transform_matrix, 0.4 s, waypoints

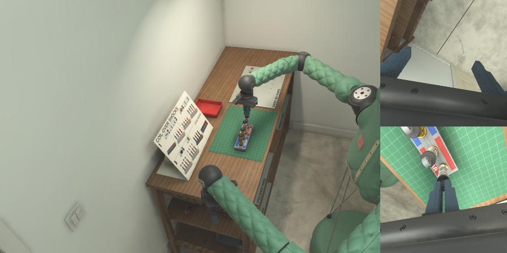R 627 -426 137, 0 0 -100, 80 -60 0, 6. L 821 257 231, 0 0 -100, 0 100 0, 110. Base. Camera 755 1018 1395, 10 -73 -67, -99 -3 -12
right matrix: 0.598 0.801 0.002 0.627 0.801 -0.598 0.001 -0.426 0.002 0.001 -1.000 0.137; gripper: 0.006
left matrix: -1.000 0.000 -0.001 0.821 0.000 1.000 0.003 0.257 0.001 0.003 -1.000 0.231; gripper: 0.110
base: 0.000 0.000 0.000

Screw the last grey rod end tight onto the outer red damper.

right matrix: 0.598 0.801 0.000 0.627 0.801 -0.598 0.002 -0.425 0.002 -0.001 -1.000 0.137; gripper: 0.022
left matrix: -1.000 0.000 -0.001 0.821 0.000 1.000 0.001 0.257 0.001 0.001 -1.000 0.230
base: 0.000 0.000 -0.001
